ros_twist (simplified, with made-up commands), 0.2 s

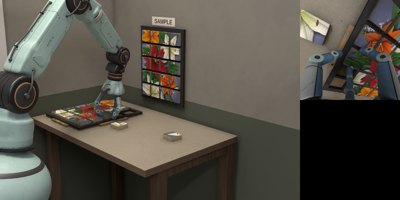R 438 154 30, -13 10 -99, 2 99 10, 50, tips 0 -29 145, 32 16 147, -30 16 146. Base. Camera -568 -1232 542, 64 72 -26, 75 -67 -1

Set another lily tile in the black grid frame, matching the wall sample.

twist: {linear: {x: 0.000, y: 0.000, z: 0.000}, angular: {x: 0.00, y: 0.00, z: 0.00}}
gripper: {position: 0.066}
thumb: {thumb_x: 0.000, thumb_y: -0.039, thumb_z: 0.006}
index: {index_x: 0.038, index_y: 0.023, index_z: 0.007}
middle: {middle_x: -0.036, middle_y: 0.023, middle_z: 0.005}
cmd_vel: {linear: {x: 0.000, y: 0.000}, angular: {z: 0.00}}
